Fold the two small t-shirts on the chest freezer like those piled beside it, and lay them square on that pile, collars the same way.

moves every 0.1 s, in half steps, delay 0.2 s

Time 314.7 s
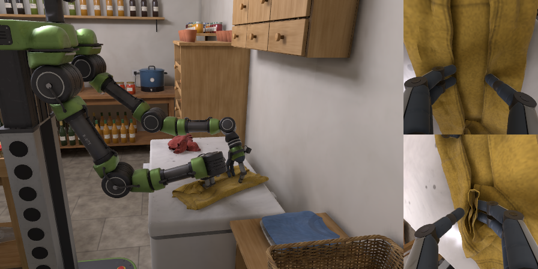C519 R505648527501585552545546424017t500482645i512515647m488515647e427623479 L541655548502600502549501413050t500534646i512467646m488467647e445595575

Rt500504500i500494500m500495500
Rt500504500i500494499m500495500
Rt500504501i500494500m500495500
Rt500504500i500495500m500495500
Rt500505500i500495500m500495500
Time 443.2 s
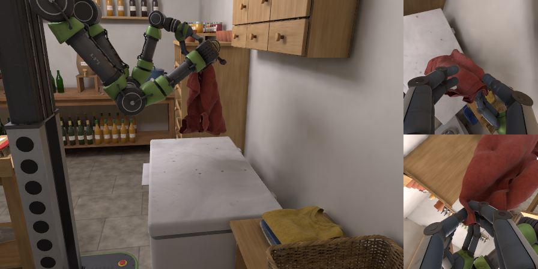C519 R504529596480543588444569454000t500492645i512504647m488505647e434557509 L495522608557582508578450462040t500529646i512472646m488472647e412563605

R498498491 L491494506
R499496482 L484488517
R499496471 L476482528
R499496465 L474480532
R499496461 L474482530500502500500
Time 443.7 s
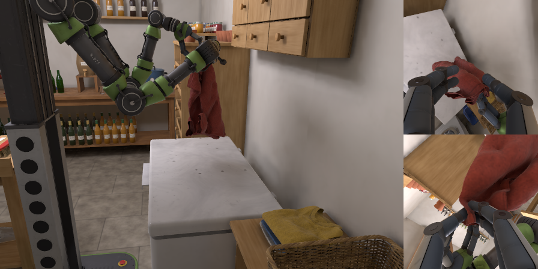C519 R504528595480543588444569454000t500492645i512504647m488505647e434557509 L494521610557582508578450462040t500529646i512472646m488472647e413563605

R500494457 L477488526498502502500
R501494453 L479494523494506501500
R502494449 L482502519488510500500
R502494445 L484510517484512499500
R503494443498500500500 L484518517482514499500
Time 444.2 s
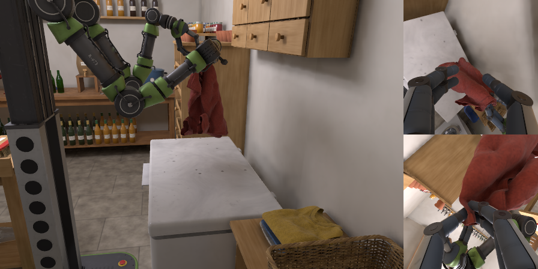C519 R505528586480542588444569454000t500492645i512504647m488505647e434558504 L489519616557582504576449461040t500529646i512472646m488472647e413562611

R501494441494504497500 L485524515480514498500
R501492439491508494500 L485530515480516498500
R500492437488510490500 L487538514478516498500
R500490435488512490500 L487544514478516498500
R500492435486512489500 L490548512476518497500
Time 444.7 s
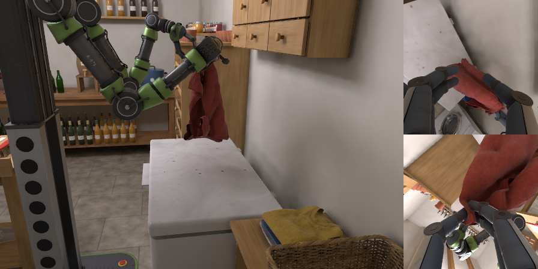C519 R506527574484547587444569453000t500491645i512504647m488505647e433559500 L487524619557581487572443461040t500529646i512472646m488472647e405565615

R500490435486512489500 L490552510476518495500
R500490435486512489500 L492554509476518497500
R501490433486512489500 L493554507476518497500
R498490435486512489500 L495552505476518495500
R498492435486512489500 L495550503476520495500
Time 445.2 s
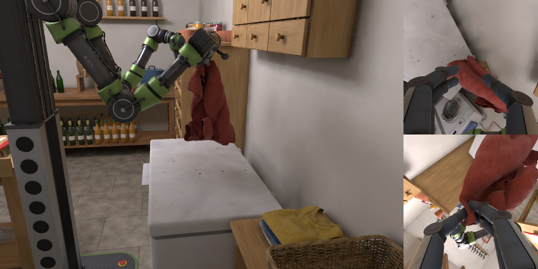C519 R507525560496556583445568451000t500492645i512504647m488505647e432560496 L485535621556576466566435463040t500529646i512472646m488472647e395568614

R498492435486512489500 L498548498477520494500
R498492436486512489500 L500546492477520492500
R499490439486512489500 L501546486480520490500
R499490441486512489500 L502546480480520490500
R499490443488512490500 L505546474480520490500
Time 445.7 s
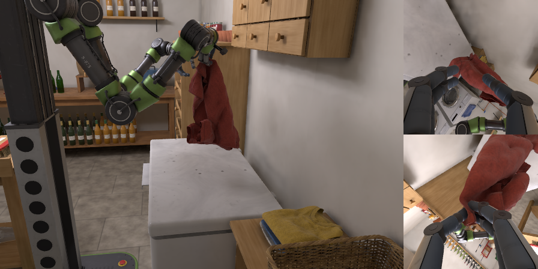C519 R507524547508564577446567449000t500492645i512504647m488505647e432561491 L485545620553566447557426465040t500529646i512472646m488472647e389570613

R496492446487510491500 L506546469480520490500
R498492449489510492500t500528483 L507546463480520490500
R497492453489508492500 L510544459480520490500
R498492455489508492500 L510542457481520490500
R498494459491508492500 L511542455481518490500
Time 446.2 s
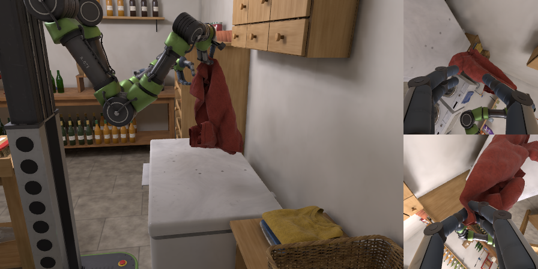C519 R508523536518569570447567448000t500492645i512504647m488505647e432561488 L487554613549553431547417469040t500529646i512472646m488472647e387571610

R497494465491508494500 L511540451483518491500
R496494467493506495500 L511540451483518493500
R496494477 L512538449483516493500
R496496487496502497500 L514536450483516493500
L514534450485514493500
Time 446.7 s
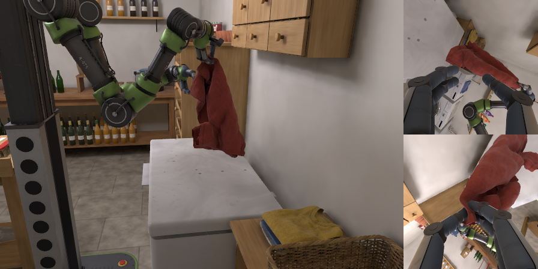C519 R508522529524572565447566447000t500492645i512504647m488505647e432561486 L490562605542542420539412474040t500529646i512472646m488472647e387571609

L513532454485514493500
L513530456487512493500
L512528458489512494500
L510526459489510494500
L509522461491510494500
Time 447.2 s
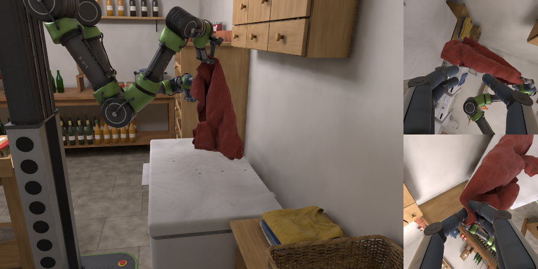C519 R508522528524572564447566446000t500492645i512504647m488505647e432561486 L493569594535530411532407481040t500529646i512472646m488472647e390570608

L506516471493506497500
L503508484496504497500
L499502494
hold
hold
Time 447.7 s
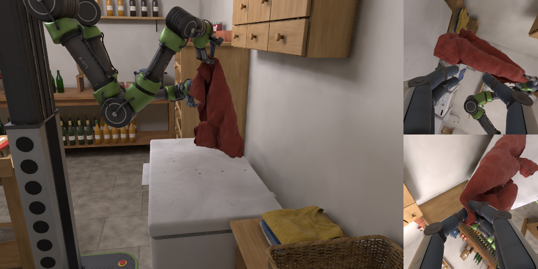C519 R508522528524572564447566446000t500492645i512504647m488505647e432561486 L495572588532525409528406484040t500529646i512472646m488472647e392570608

hold
hold
hold
hold
hold
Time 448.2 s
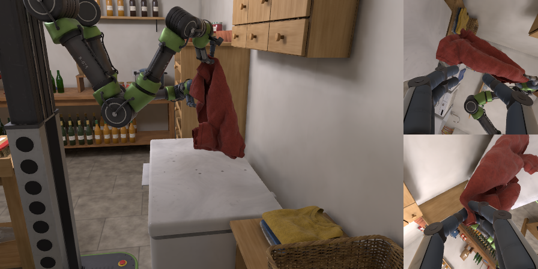C519 R508522528524572564447566446000t500492645i512504647m488505647e432561486 L495572588532525409528405484040t500529646i512472646m488472647e392570608

hold
hold
hold
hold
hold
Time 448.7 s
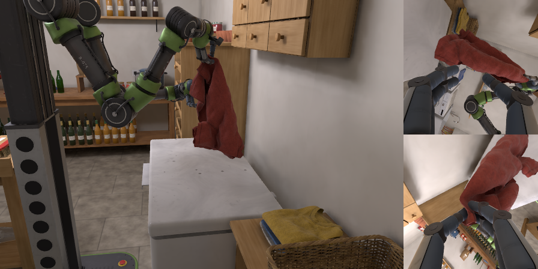C519 R508522528524572564447566446000t500492645i512504647m488505647e432561486 L495572588532525409528405484040t500529646i512472646m488472647e392570608

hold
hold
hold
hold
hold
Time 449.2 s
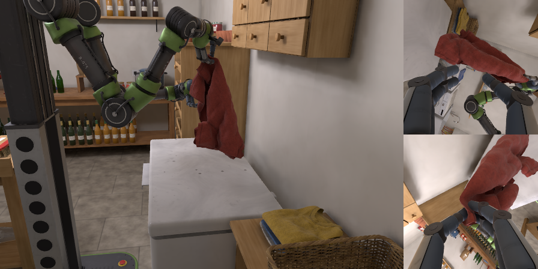C519 R508522528524572564447566446000t500492645i512504647m488505647e432561486 L495572588532525409528405484040t500529646i512472646m488472647e392570608

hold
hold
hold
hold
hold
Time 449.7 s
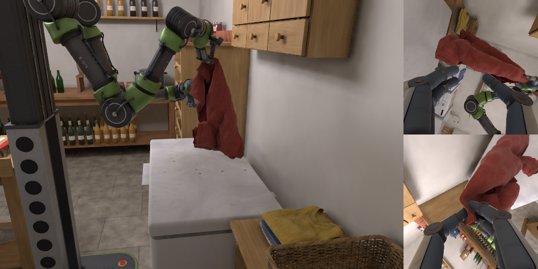C519 R508522528524572564447566446000t500492645i512504647m488505647e432561486 L495572588532525409528405484040t500529646i512472646m488472647e392570608

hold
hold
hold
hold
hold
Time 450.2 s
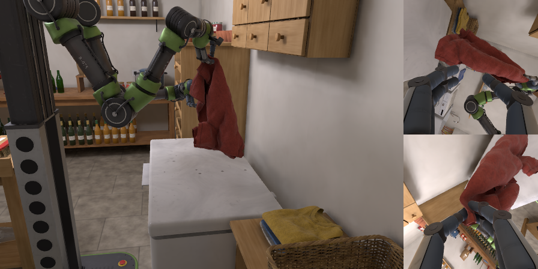C519 R508522528524572564447566446000t500492645i512504647m488505647e432561486 L495572588532525409528405484040t500529646i512472646m488472647e392570608

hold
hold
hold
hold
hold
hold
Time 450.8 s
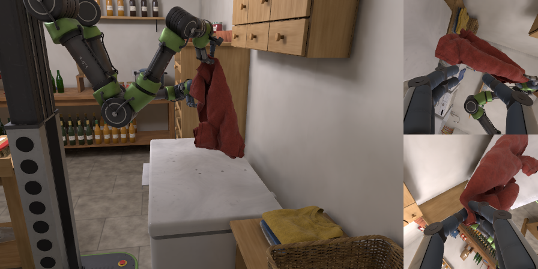C519 R508522528524572564447566446000t500492645i512504647m488505647e432561486 L495572588532525409528405484040t500529646i512472646m488472647e392570608

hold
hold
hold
L493504495505500495500t500503500i500497500m500497500
L486512487510498490500
L481518480513498486500
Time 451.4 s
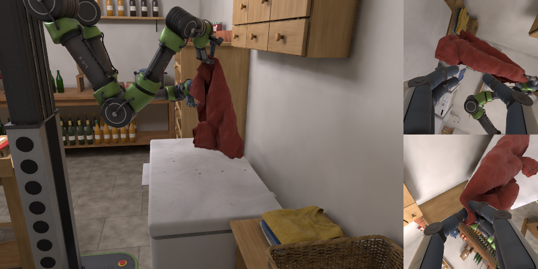C519 R508522528524572564447566446000t500492645i512504647m488505647e432561486 L495572588532525409528405484040t500529646i512472646m488472647e392570608

L478520477516498483500
L474524475518498481500
L473526472520498479500
L473526470523496478500
L473528470523496476500
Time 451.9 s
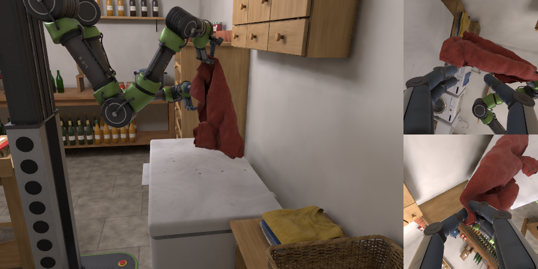C519 R508522528524572564447566446000t500492645i512504647m488505647e432561486 L492576585536530412520405475045t500532646i512469646m488469647e388571606

L471530468525496474500
L471530468525496474500
L470530466528496473500
L472530466528496471500
L474530465530496469500
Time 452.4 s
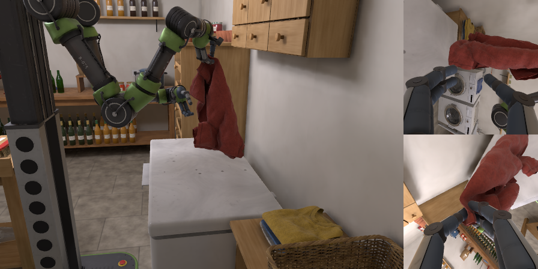C519 R508522528524572565447566446000t500492645i512504647m488505647e432561486 L486583578545539420503409458045t500532646i512469646m488469647e378573601

L479532463530496469500
L482530464530496469500
L487528463532496470500
L491526464534494472500
L497526465537494475500
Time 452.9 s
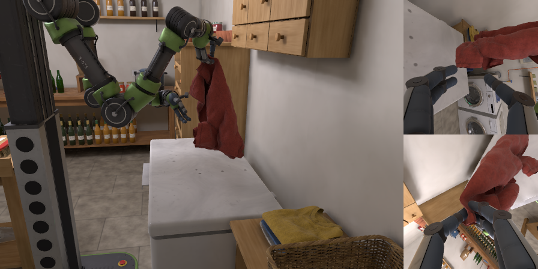C519 R508522528524572565447566446000t500492645i512504647m488505647e432561486 L482590571556544430487422439046t500532646i512469646m488469647e369573598

L499524465539492477500
L499522465541492477500
L499522465541490479500
L499520465541490479500
L499520465540490481500
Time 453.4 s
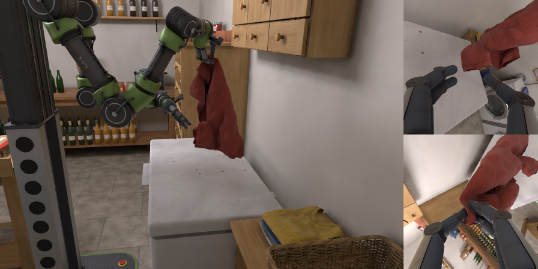C519 R508522528524572565447566446000t500492645i512504647m488505647e432561486 L482596564568550447478444420046t500532646i512469646m488469647e362572597

L498520467538492481500
L498518469538492481500
L498516469538492481500
L497514471536492482500
L497514473534492482500
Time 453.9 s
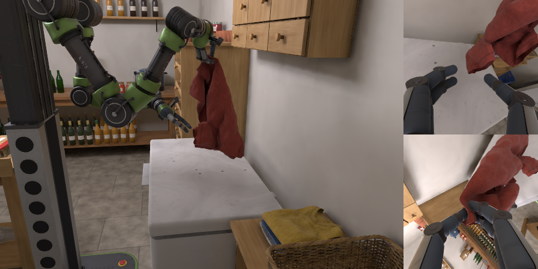C519 R508522528524572565447566446000t500492645i512504647m488505647e432561486 L483600558577553464478469407046t500532646i512469646m488469647e357572599

L499512473532492484500
L499512475532494484500
L498510477529494485500
L498508479529494487500
L498506479527494487500
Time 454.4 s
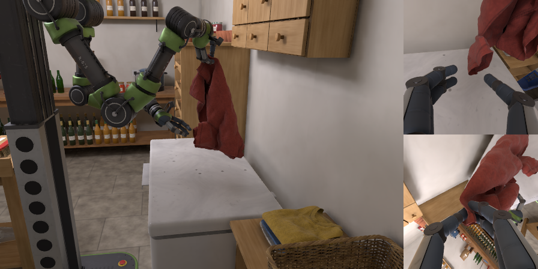C519 R508522528524572565447566446000t500492645i512504647m488505647e432561486 L483603553585550482482496402046t500532646i512469646m488469647e355572602

L499506482525494488500
L499506484520494490500
L499504485518496491500
L498502489514498492500
hold
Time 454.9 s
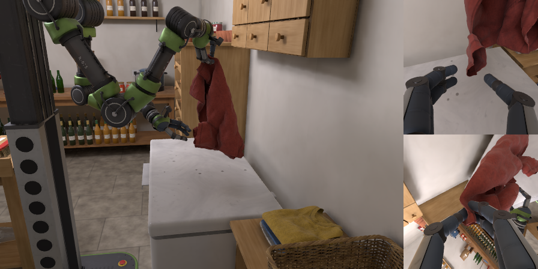C519 R508522528524572565447566446000t500492645i512504647m488505647e432561486 L483605549589545495486516402046t500532646i512469646m488469647e357572604

hold
L498498502500500500500
hold
hold
L502502498t500504500i500496500m500496500
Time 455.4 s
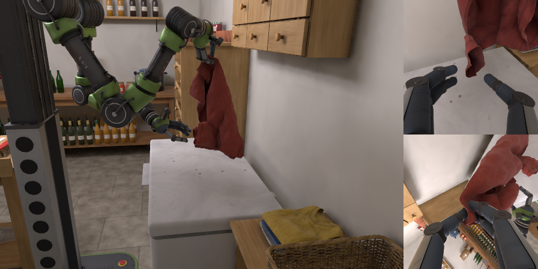C519 R508522528524572565447566446000t500492645i512504647m488505647e432561486 L483605548591542498488522403046t500532646i512469646m488469647e358572605

L507504495
L512508492
L516510489t500502500
L520512490
L522512490
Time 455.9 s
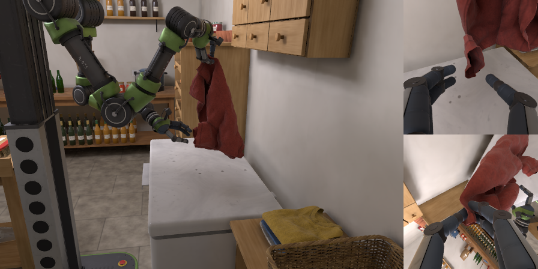C519 R508522528524572565447566446000t500492645i512504647m488505647e432561486 L485606547591542498488522403052t500535645i512466646m488466647e360572604

L523512494
L525512497
L527512499
L527512499
L525512499
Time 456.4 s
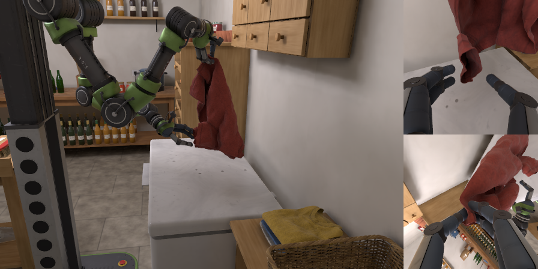C519 R508522528524572565447566446000t500492645i512504647m488505647e432561486 L490609545591542498488522403053t500536645i512465646m488465647e365573601

L522510500
L520508502
L516506501
L510504502
hold
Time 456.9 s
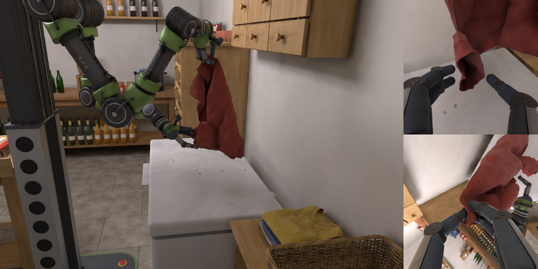C519 R508522528524572565447566446000t500492645i512504647m488505647e432561486 L495611545591542498488522403053t500536645i512465646m488465647e369573599

hold
hold
Lt500496500i500504500m500504500
Lt500495500i500505500m500505500
Lt500495500m500505500
Lt500495500i500505500m500505500
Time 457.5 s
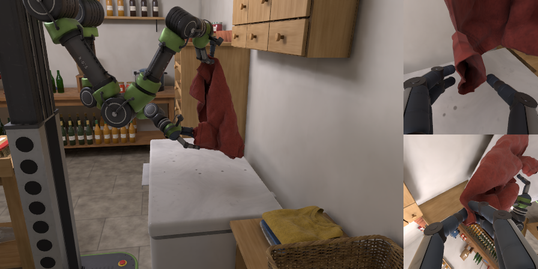C519 R508522528524572565447566446000t500492645i512504647m488505647e432561486 L497612545591542498488522403050t500534646i512467646m488467647e370573599

Lt500495500i500505500m500505500
Lt500495500i500505500m500505500
Lt500495500i500505500m500505500
Lt500495500i500505500m500505500
Lt500495500i500504500m500505500
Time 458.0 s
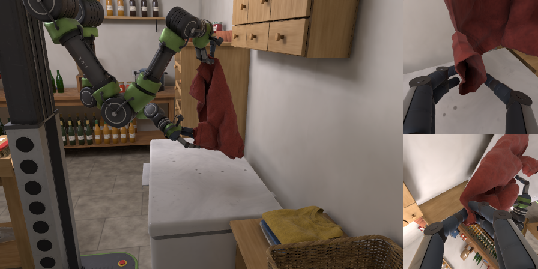C519 R508522528524572565447566446000t500492645i512504647m488505647e432561486 L497612545591542498488522403034t500526646i512475646m488475647e370573599

Lt500495500i500505500m500505500
Lt500495500i500504500m500505500
Lt500495500i500504500m500505500
Lt500495500i500504500m500505500
Lt500495500i500504500m500505500
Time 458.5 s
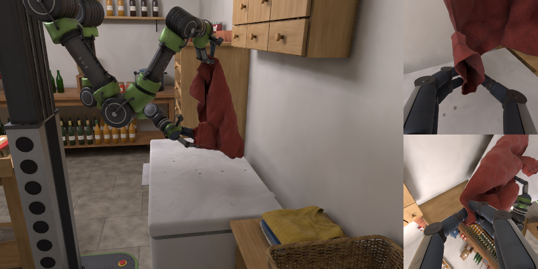C519 R508522528524572565447566446000t500492645i512504647m488505647e432561486 L497612545591542498488522403020t500519646i512481646m488482647e370573599

Lt500495500i500504500m500506500
Lt500495500i500504500m500506500
Lt500495500i500505500m500506500
Lt500495500m500506500
Lt500495500i500505500m500506500
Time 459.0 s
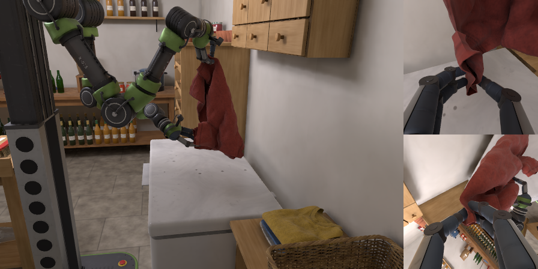C519 R508522528524572565447566446000t500492645i512504647m488505647e432561486 L497612545591542498488522403006t500511646i512487646m488490647e370573599

Lt500495500i500505500m500506500
Lt500495500i500505500m500506499
Lt500494500i500505500m500506499
Lt500496499i500506500
Lt500498498i500506499m500504498
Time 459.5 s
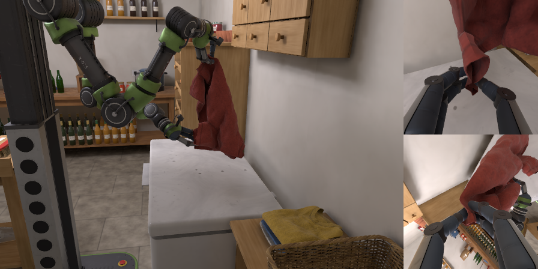C519 R508522528524572565447566446000t500492645i512504647m488505647e432561486 L497612545591542498488522403000t500507647i512491647m488494648e370573599

Lt500498498i500508499m500504498
Lt500489496i500506497m500509496
Lt500479490i500513493m500516492
Lt500470482i500520488m500524487
Lt500469480i500523487m500526486
Li500523487
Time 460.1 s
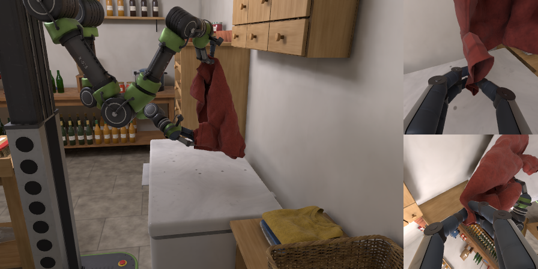C519 R508522528524572565447566446000t500492645i512504647m488505647e432561486 L497612545591542498488522403000t500507647i512494648m488495648e370573599

Lm500525486
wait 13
R498502500 L498502500
R498514500e500514500 L498514500e502514498
R498530500e500532500 L498530500e502530498
R496546501e498548500 L498548502e502546498
R498560502e494556501 L498560502e502552498
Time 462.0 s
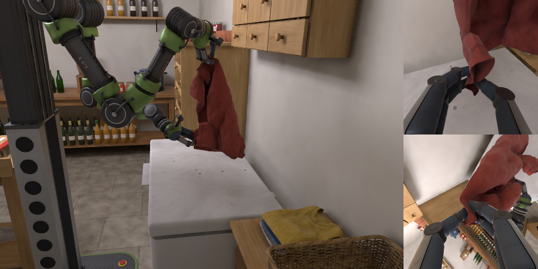C519 R508522528524572565447566446000t500492645i512504647m488505647e432561486 L497612545591542498488522403000t500506646i512494647m488495648e370573599

R498562502e492558500 L498562502e502554498
R498558502e496556501 L498558502e502554498
R496552501e500554500 L498552500e502554498
R496552501e500554500 L498552500e502554498
R496552501e500554500 L498552500e502554498
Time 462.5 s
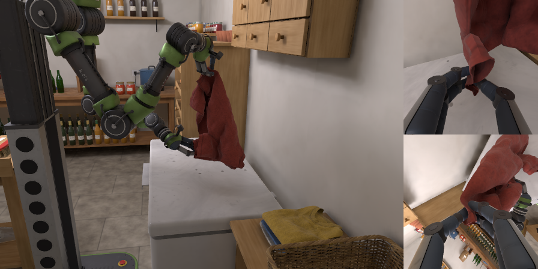C519 R508535528524572565447566446000t500492645i512504647m488505647e430574486 L497625545591542498488522403000t500506646i512494647m488495648e370585598

R498550500e502552500 L498550502e502554500
R498550500e502552500 L498550502e502554500
R498544500e506550499 L498544502e500554500
R498532502e510542500 L498534502e500548500
hold
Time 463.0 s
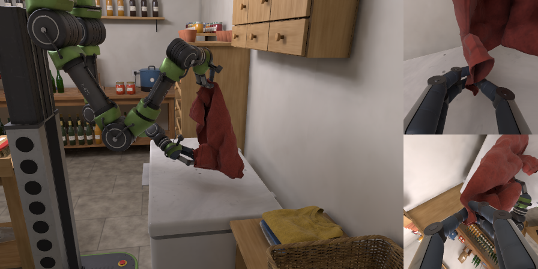C519 R508545528525572565447566446000t500492645i512504647m488505647e430583486 L497635545591542498488522403000t500506646i512494647m488495648e370594598

hold
R496500501
hold
hold
hold
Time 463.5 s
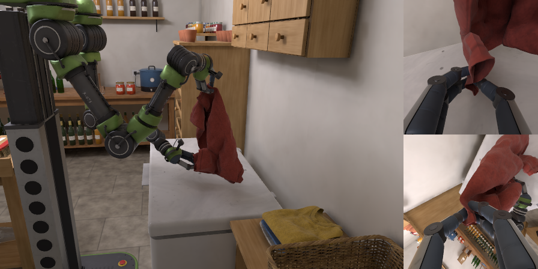C519 R508549528525572565447566446000t500492645i512504647m488505647e432588486 L497639545591542498488522403000t500506646i512494647m488495648e370600599

hold
hold
R501502494 L492496500498498502500
R504504489500502500500 L486494499495496503500
R506506481500502502500 L478492500493494505500
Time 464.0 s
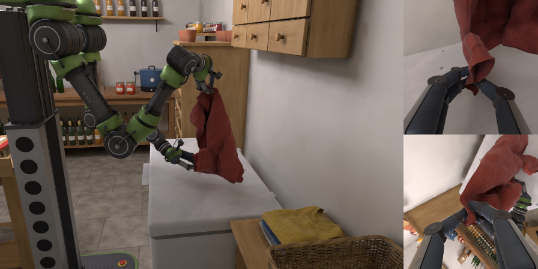C519 R508549528524572565447566446000t500492645i512504647m488505647e432588486 L497639545591542498488522403000t500506646i512494647m488495648e370600599

R508508477500502502500 L476492499491492506500
R511508474500502502500 L471490501491492506500
R512510472500502502500 L469490502488492508500
R514512468500504502500 L469486504488490508500
R515512466497504504500 L467484504488490510500
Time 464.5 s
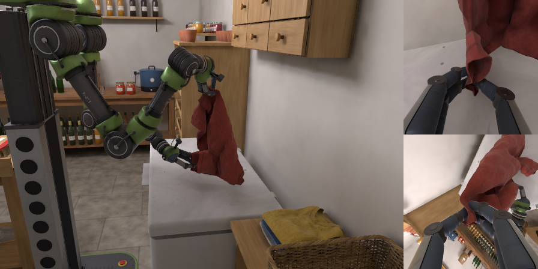C519 R510551524524573564446565447000t500492645i512504647m488505647e432588484 L492638545589546500492516402000t500506646i512494647m488495648e366600600

R515512464 L464482505488488510500
R515514462497504504500 L462480505486488510500
R518514461 L460478507486488510500
R518514459497504504500 L460476509486488511500
R518514459 L460474509484488511500
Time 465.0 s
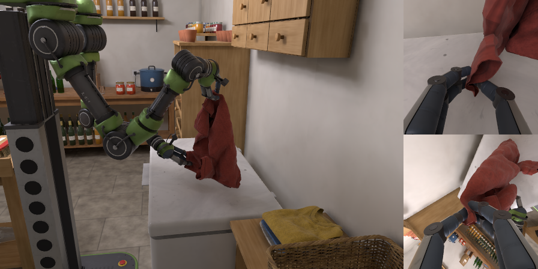C519 R514554516524574563443563448000t500492645i512504647m488505647e433588481 L486635546585552502499507400000t500506646i512494647m488495648e361600603

R518516459497504504500 L459474511484488511500
R518516459 L459472511484488511500
R520516459499504504500 L459472513486490511500
R520516457499504504500 L461470513485494513500
R518516457497504504500 L461470515485502513500
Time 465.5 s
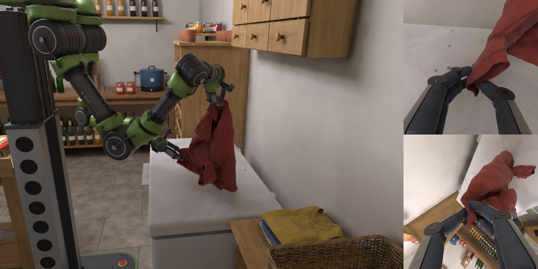C519 R518557508524575561440561448000t500492645i512504647m488505647e434587478 L478631548581558503506497400000t500506646i512494647m488496648e357599606

R518514459497504504500 L462466515485506513500
R518514461 L462466517485508513500
R517512463498504502500 L464464518486508511500
R515514464497504504500 L466464520486508511500
R515512466 L468466518486508511500
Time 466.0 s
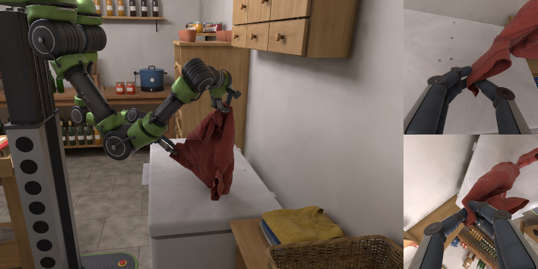C519 R523561499523577560437559449000t500492645i512504647m488505647e436585474 L470624550574567495506486401000t500506646i512494647m488496648e349597608

R514510468 L470466519488506510500
R514508470500502502500 L472470519490506510500
R512508472500504502500 L474470517490506508500
R509508475 L477472516490506508500
R508506479498502502500 L479476514493504507500
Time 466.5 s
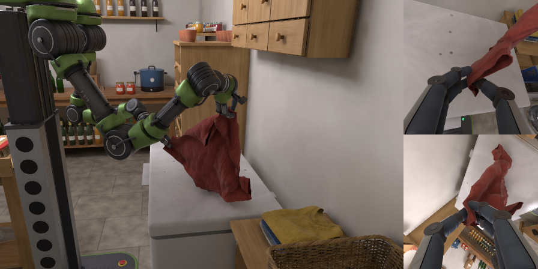C519 R526564493522577559435557449000t500492645i512504647m488505647e437583472 L464618553569571486503478403000t500506646i512494647m488496648e345596608

R505502487 L486484511495502505500
hold
hold
hold
hold
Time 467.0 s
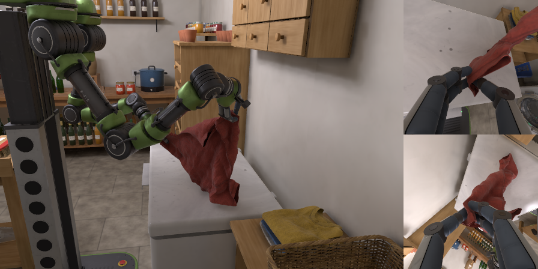C519 R527566489522578558434556450000t500492645i512504647m488505647e438583470 L461613556566573480501473404000t500506646i512494647m488496648e343596606

R498496500
hold
L496500501500500500500
R501498504 L498502508
R506502509 L499504514500500502500
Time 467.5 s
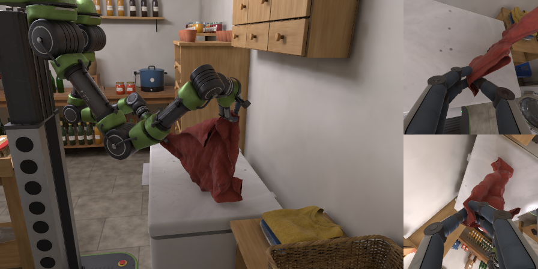C519 R528566489522578558434556450000t500492645i512504647m488505647e438583470 L461613556565573480501473404000t500506646i512494647m488496648e343596606

R510506514498502498500 L502506521499500504500
R511508516 L502506523499502504500
R511510518 L503508525499502504500
R512512521496500499500 L503508527499502504500
R514514523 L503508529499500506500
